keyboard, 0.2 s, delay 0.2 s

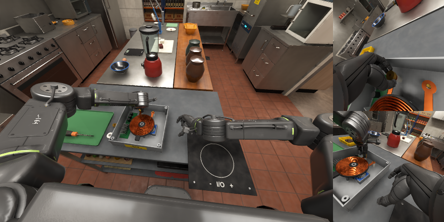R 59 470 269, -43 90 -2, -6 -1 100, 40, tips 12 3 105, 13 75 105, 5 36 62, -8 34 56, -17 33 50. L -169 563 457, 0 100 0, 61 0 -79, 25, tips 13 -21 104, 20 -58 104, 5 -59 105, -8 -33 55, -18 -33 50. Base. Head 6 52. Camera 623, 0 78 62, 100 0 0

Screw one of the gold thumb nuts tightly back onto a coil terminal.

R> x1 L> x23 thumb 1 -2 -1 index 0 3 -1 middle 0 2 0 ring 0 0 -3 little 0 0 -3
